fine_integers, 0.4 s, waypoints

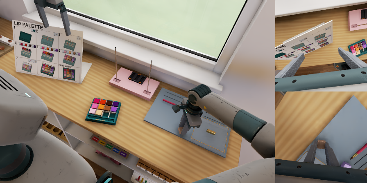R 558 -281 35, 0 0 -100, 84 54 0, 28. L 605 457 317, 0 0 -100, 0 -100 0, 128. Base. Camera 42 -243 813, 60 26 -76, 45 -89 6
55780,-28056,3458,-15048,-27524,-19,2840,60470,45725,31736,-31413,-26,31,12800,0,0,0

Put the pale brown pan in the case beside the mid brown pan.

54904,-24715,8998,-15464,-27345,79,40,60461,45699,31766,-31404,-22,40,12800,11,1,2
